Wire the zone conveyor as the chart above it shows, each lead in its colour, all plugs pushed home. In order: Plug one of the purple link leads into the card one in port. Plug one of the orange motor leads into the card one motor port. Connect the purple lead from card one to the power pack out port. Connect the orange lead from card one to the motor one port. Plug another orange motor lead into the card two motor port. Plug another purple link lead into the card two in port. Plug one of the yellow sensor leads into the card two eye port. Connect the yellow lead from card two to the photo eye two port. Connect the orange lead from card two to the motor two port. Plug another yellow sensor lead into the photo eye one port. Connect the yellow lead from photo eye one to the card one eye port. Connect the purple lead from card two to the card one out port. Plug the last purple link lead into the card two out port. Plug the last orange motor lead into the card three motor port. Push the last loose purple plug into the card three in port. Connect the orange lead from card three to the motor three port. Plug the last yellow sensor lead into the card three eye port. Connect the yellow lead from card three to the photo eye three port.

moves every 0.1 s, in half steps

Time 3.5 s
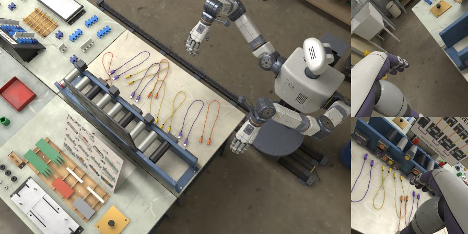C567 R515866500500600500435500424096t515488623i521606624m504606625r487607622l472604602e565875564 L558867374500600500565500576096t515512623i521394624m504394625r487393622l472396602e646859383

hold
B500496501
B500487505
B500474510
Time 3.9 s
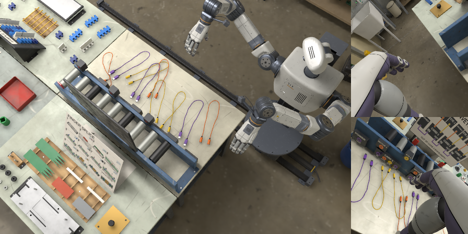C567 R513865500500600500436500423096t515488623i521606624m504606625r487607622l472604602e563875565 L557867375500600500564500577096t515512623i521394624m504394625r487393622l472396602e645859385

B500461514
B500451517
B499443520
B497440522
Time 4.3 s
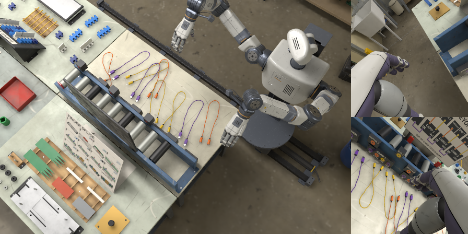C567 R497866505500600500439500421096t515488623i521606624m504606625r487607622l472604602e543875573 L546867383500600500561500580096t515512623i521394624m504394625r487393622l472396602e634859397

B496437523
B496439522
B495444520
B495451518
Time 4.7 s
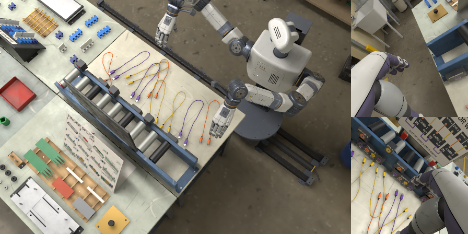C567 R476866513500600500445500417096t515488623i521606624m504606625r487607622l472604602e518875583 L533867394500600500555500583096t515512623i521394624m504394625r487393622l472396602e620859413

B496460515
B496471511
B497484506
hold
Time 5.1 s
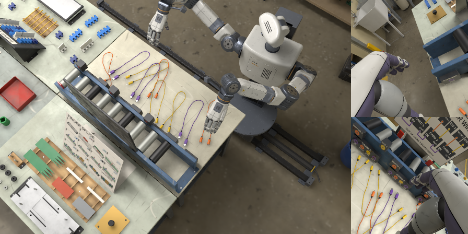C567 R465866517500600500448500415096t515488623i521606624m504606625r487607622l472604602e505875588 L527867400500600500552500585096t515512623i521394624m504394625r487393622l472396602e613859422

hold
hold
hold
hold
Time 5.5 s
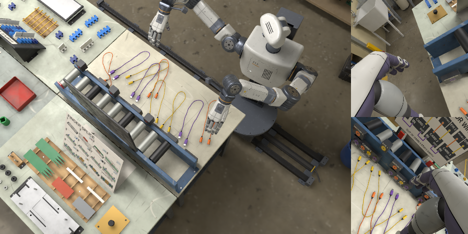C567 R466866516500600500448500415096t515488623i521606624m504606625r487607622l472604602e505875588 L528867398500600500552500585096t515512623i521394624m504394625r487393622l472396602e613859422

L510500500e516494491 B500500500
L530500492e537488482
L559498484e561490466
L580500479e578498454
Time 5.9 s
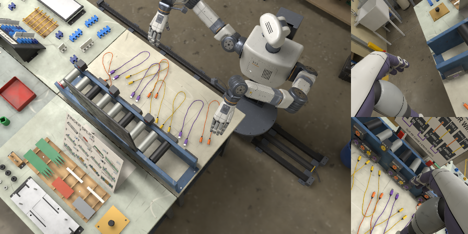C567 R466866516500600500448500415096t515488623i521606624m504606625r487607622l472604602e505875588 L534867397500600500552500585096t515512623i521394624m504394625r487393622l472396602e621858418

L595500478e591504449
L603500478e597508452
L608500475e597512458
L608500475e596514466
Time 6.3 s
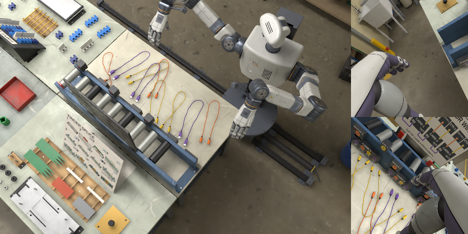C567 R466866516500600500448500415096t515488623i521606624m504606625r487607622l472604602e505875588 L556867392500600500552501585096t515512623i521394624m504394625r487393622l472396602e642859407

L608500475e594516474
L608500475e593518480
L606498476
L606498476
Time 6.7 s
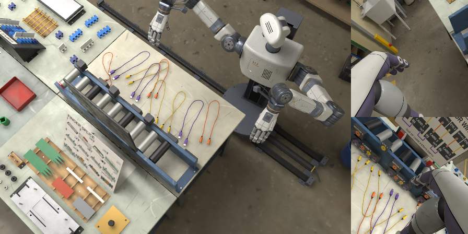C567 R466866516500600500448500415096t515488623i521606624m504606625r487607622l472604602e505875588 L582867386500600500552500585096t515512623i521394624m504394625r487393622l472396602e662863402

L608500475
L608500475
L608500475e583526506
L606500476e583522514
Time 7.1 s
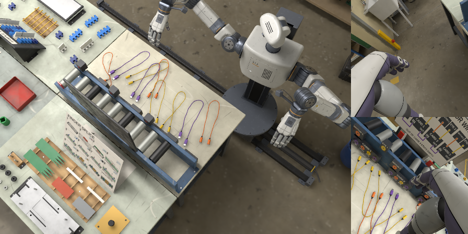C567 R466866516500600500448500415096t515488623i521606624m504606625r487607622l472604602e505875588 L602867382500600500552500585096t515512623i521394624m504394625r487393622l472396602e681870402

L608498475
L608498475
L606500474
L608502475
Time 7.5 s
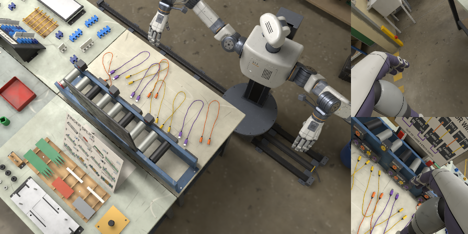C567 R466866516500600500448500415096t515488623i521606624m504606625r487607622l472604602e505875588 L628867376500600500552500585096t515512623i521394624m504394625r487393622l472396602e697876406

L601500477
L588498481
L563498485
L537500490
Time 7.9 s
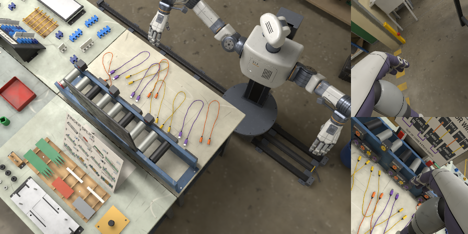C567 R466866516500600500448500415096t515488623i521606624m504606625r487607622l472604602e505875588 L645867372500600500552500585096t515512623i521394624m504394625r487393622l472396602e706882409

L515500495
L504500499
hold
hold
E507498
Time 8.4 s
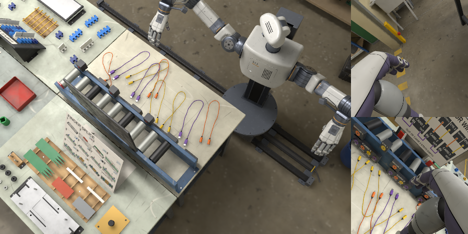C567 R466866516500600500448500415096t515488623i521606624m504606625r487607622l472604602e505875588 L646867372500600500552500585096t515512623i521394624m504394625r487393622l472396602e707882410

E526494
E546490
E552489
E538492
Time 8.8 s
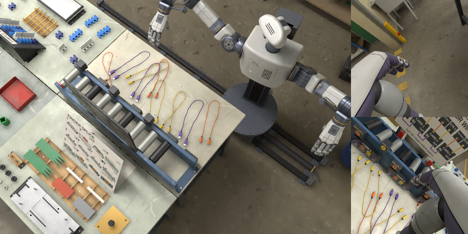C567 R466866516500600500448500415096t515488623i521606624m504606625r487607622l472604602e505875588 L646867372500600500552500585096t515512623i521394624m504394625r487393622l472396602e707882410

hold
hold
hold
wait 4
Ri499500500m500493500r500499500
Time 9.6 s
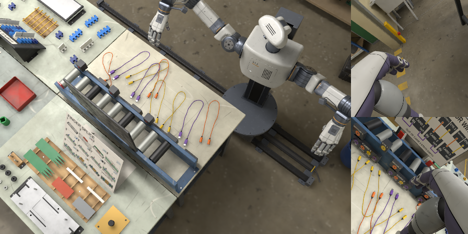C567 R466866516500600500448500415096t515488623i521606624m504606625r487607622l472604602e505875588 L646867372500600500552500585096t515512623i521394624m504394625r487393622l472396602e707882410

Ri497500500m500467494r500480501l501492504
Ri495500500m501445473r501448487l503463506
Ri495500500m502450457r502438457l507439486
Rm502474462r502460448l506448460
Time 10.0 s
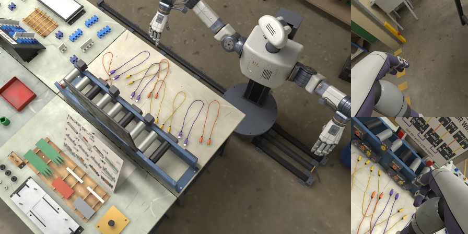C567 R466866516500600500448500415075t515488623i516605624m505551599r489552605l475563607e505875588 L646867372500600500552500585096t515512623i521394624m504394625r487393622l472396602e707882410

Rr502488462l504475456
Rm500498493r501499488l500497475
Rm500500494r500500498l500500492
Rr500500498l501500498
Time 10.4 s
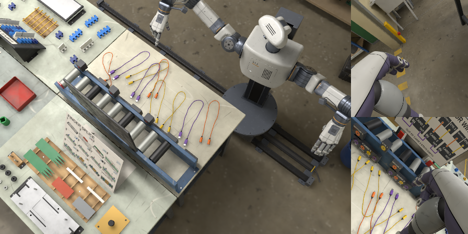C567 R466866516500600500448500415072t515488623i515605624m506543577r490540569l478539563e505875588 L646867372500600500552500585096t515512623i521394624m504394625r487393622l472396602e707882410

Rr500501497l500500496
Rr500500498l500501497
R499500497501496503500r500500499l500500498
R499502497501494507500l500500499
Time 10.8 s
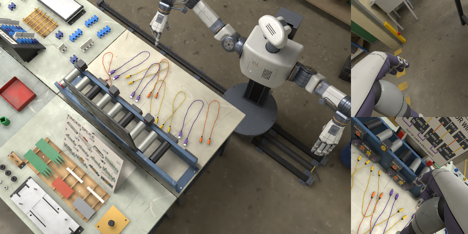C567 R466866516500600500448500415072t515488623i515605624m506544574r490540567l479539560e505875587 L646867372500600500552500585096t515512623i521394624m504394625r487393622l472396602e707882410

R498502495500492509500e503500504
R497502492499488511500
R497502492500486513500e506498505
R495502491501484516500
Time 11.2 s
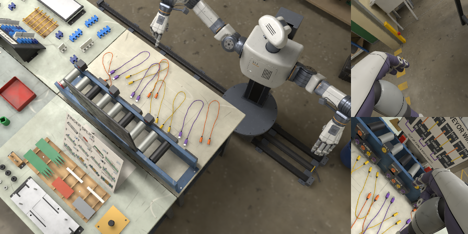C567 R465866514491600500456496410072t515488623i515605624m506544574r490540566l478539559e505875588 L646867372500600500552500585096t515512623i521394624m504394625r487393622l472396602e707883410

R494502489504482520500e508498506
R493504486502478523500e509498509 Le505496504
R493504486503476526500e508502511
R493504486504474529500e507504510
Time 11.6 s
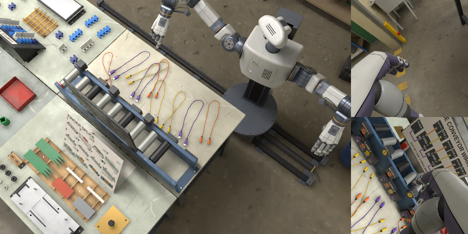C567 R463867512477597500469493405072t515488623i515605624m506544574r490540566l478539559e507875590 L646867371500600500552500585096t515512623i521394624m504394625r487393622l472396602e708882410

R492504483503472530500e509500509
R491504481504470533500e510502511
R492504479505468536500e510502511
R492502479505466540500e512504512
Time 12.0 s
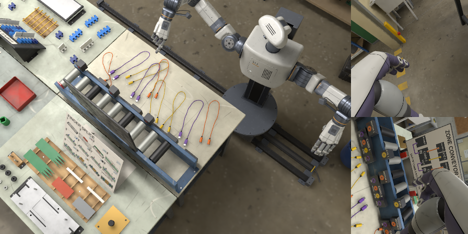C567 R461867507452588495495492400072t515488623i515605624m506544574r490540566l478539559e509875592 L646867372500600500552500585096t515512623i521394624m504394625r487393622l472396602e708882410

R493502477506466543500e514504513
R493504477507466545500e513506515
R494502475507464547500e513506515
R495502473507464550500e513508515
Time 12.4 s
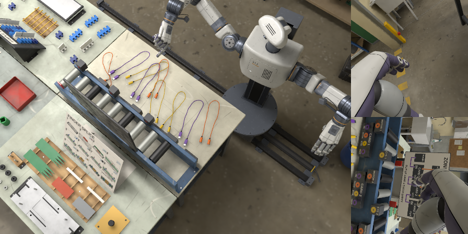C567 R458867502431571486519499402072t515488623i515605624m506544574r490540566l478539559e512876595 L646867372500600500552500585096t515512623i521394624m504394625r487393622l472396602e708882410

R495500469506464554500e511510514
R492496461502464563500e508516515
R490492451497466567500e499522511
R490488442491472566500e488528503
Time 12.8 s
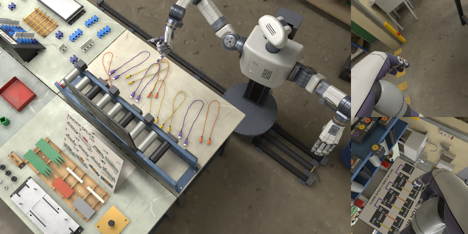C567 R456865494413537467541516410072t515488623i515605624m506544574r490540566l478539559e513879597 L646867372500600500552500585096t515512623i521394624m504394625r487393622l472396602e708882410

R492480432481476564500e475534493
R499472427473476558500e464538483
R511464425465476552500e457544478
R521456432458476547500e455544472
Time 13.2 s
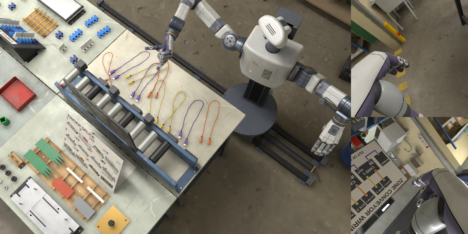C567 R456857477416485448549522415072t515488623i515605624m506544574r490540566l478539559e506887594 L646867372500600500552500585096t515512623i521394624m504394625r487393622l472396602e708882410

R526450444455476539500e454548467
R530448455455476530500e453548463
R533450463459472522500
R539458463464468521500e458542454
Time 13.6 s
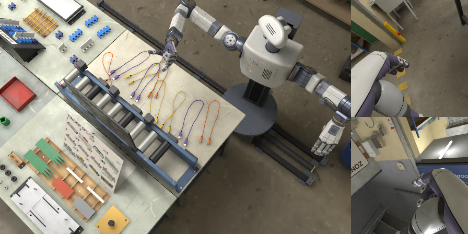C567 R462846467431453445558510419072t515488623i515605624m506544574r490540566l478539559e497896587 L646867372500600500552500585096t515512623i521394624m504394625r487393622l472396602e708882410

R548468463468464520500e458546449
R563478459475460521500e460540444
R575492458482458525500e465534444 L500500500
R587504457487456527500e466534440
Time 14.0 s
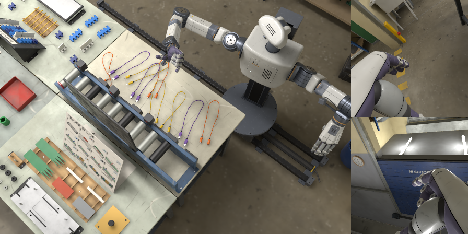C567 R475839459456432441577505437072t515488623i515605624m506544574r490540566l478539559e488905575 L646867372500600500552500585096t515512623i521394624m504394625r487393622l472396602e708882410

R592518455495454529500e470526437 Le500500500
R600534452504454535500e472522434
R604546454508458539500
R607562455514462546500
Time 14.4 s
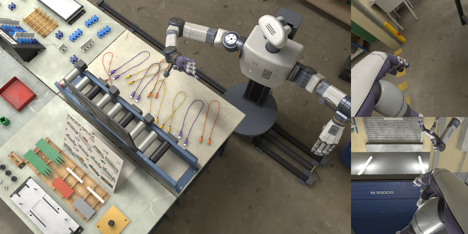C567 R497844449494425434591524465072t515488623i515605624m506544574r490540566l478539559e482910561 L646867372500600500552500585096t515512623i521394624m504394625r487393622l472396602e708882410

R605570461514468555500
R600578465512474563500
R591586470512478570500
R581592474512482574500e490478451
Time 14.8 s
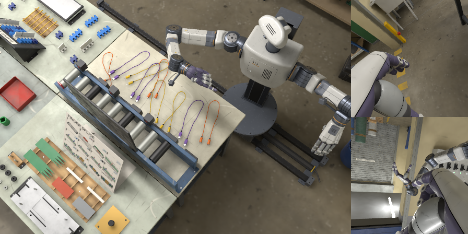C567 R523863440544442431574567491072t515488623i515605624m506544574r490540566l478539559e479909549 L646867372500600500552500585096t515512623i521394624m504394625r487393622l472396602e708882410

R565598475511484576500e493470455 Le501498503
R548598478511486576500e495468458
R528592482512490574500e498466457
R510588483513492575500e499464460
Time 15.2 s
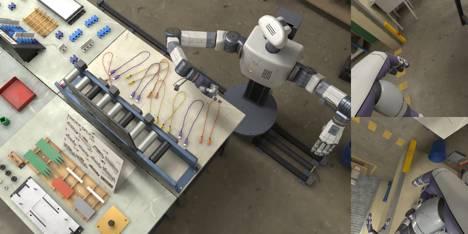C567 R535883435571475434534594501072t515488623i515605624m506544574r490540566l478539559e478903540 L646867372500600500552500585096t515512623i521394624m504394625r487393622l472396602e708882411

R495582482514496573500e502462459
R480570482513500572500e503462466
R467558485512502570500e506458469
R458546487511504567500e507458470
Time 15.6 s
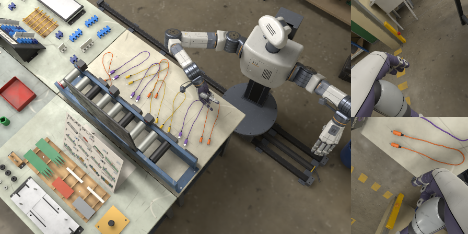C567 R532903432572527436474596512072t515488623i515605624m506544574r490540566l478539559e479895532 L646867372500600500552500585096t515512623i521394624m504394625r487393622l472396602e708882411

R450532488508506563500e508460473
R446520488506508562500e509460476
R447508491506510558500e511460476
R446500492507512556500e512460479
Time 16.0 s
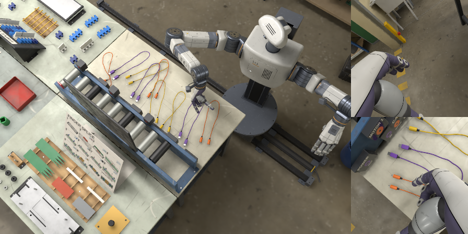C567 R521909429552556436439577518072t515488623i515605624m506544574r490540566l478539559e481886527 L646867372500600500552500585096t515512623i521394624m504394625r487393622l472396602e708882411

R447492495506512554500e512462484
R451488497505510551500
R455484501505508546500
R461484504506506545500
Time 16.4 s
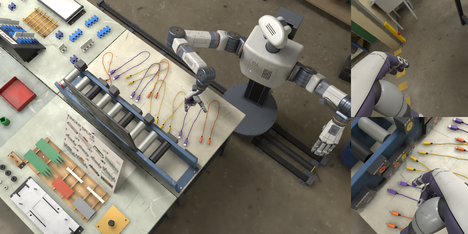C567 R507907429519574436414544526072t515488623i515605624m506544574r490540566l478539559e483880524 L646867372500600500552500585096t515512623i521394624m504394625r487393622l472396602e708882411

R467482504507504541500
R471484504507504537500e512474488
R476484504507504532500e512472493
R480484504506504529500
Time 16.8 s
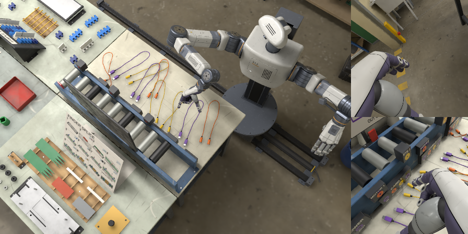C567 R499904430495579439406518531072t515488623i515605624m506544574r490540566l478539559e486874521 L646867372500600500552500585096t515512623i521394624m504394625r487393622l472396602e708882411

R484486506506504525500
R487488505504502520500
R490492502502502514500
R495494502502502510500
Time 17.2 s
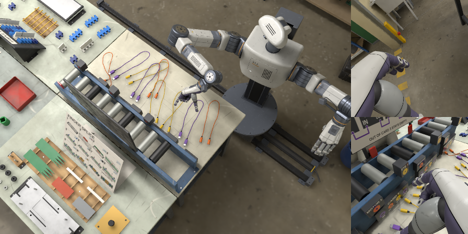C567 R496901431482580442406502533072t515488623i515605624m506544574r490540566l478539559e487872520 L646867372500600500552500585096t515512623i521394624m504394625r487393622l472396602e708882411

R497496501
hold
hold
hold
R498512499t500503501i500494502
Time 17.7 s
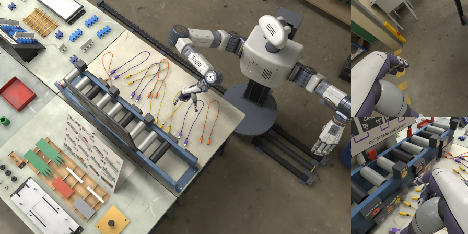C567 R496901431480580443406500533072t515488623i515605624m506544574r490540566l478539559e487871520 L646867372500600500552500585096t515512623i521394624m504394625r487393622l472396602e708882411

R497524496t500512502i500482502
R493546492t500511501i500484501
R490568489t500512500i500490499
R487586485t500509499i500490499
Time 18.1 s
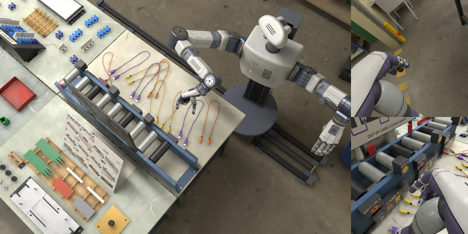C567 R494910429480580443406500533050t515500625i515588625m506544574r490540566l478539559e486875519 L646867372500600500552500585096t515512623i521394624m504394625r487393622l472396602e708882411

R485594484t500511500i500487500
R485598484t500513500i500487500
R485598484t500512500i500495500e493536481
R486596482t500510500i500496500e494536480
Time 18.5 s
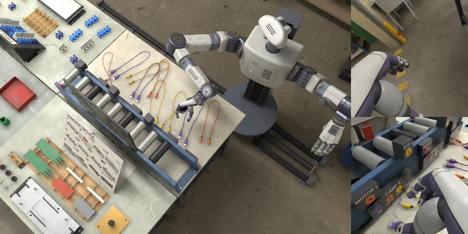C567 R491931426480580443406500533029t515515624i515574625m506544574r490540566l478539559e483884515 L646867372500600500552500585096t515512623i521394624m504394625r487393622l472396602e708882411

R486592482t500505499i501491499r500500499e498534477
R487590485t500501500i500498500e497538479
R487586485t500507499i500493499e497542479
R487578485t501519496i502483496m500500497r500500497l501501498e498538481
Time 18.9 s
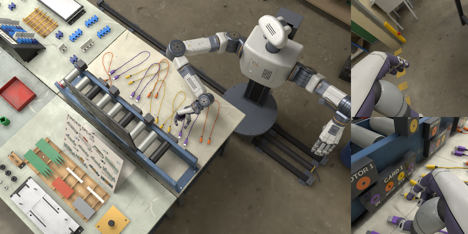C567 R488950422480580443406500533021t515521624i515569625m506544574r490540566l478539559e483892510 L646867372500600500552500585096t515512623i521394624m504394625r487393622l472396602e708882411

R488570488t500503500i500498500m500499500r500500501l501500500e503528479
R493552490t500494501i499509501m500500501r500500501e503520484
R496532494i498513502e500518491
R496514498i499507501
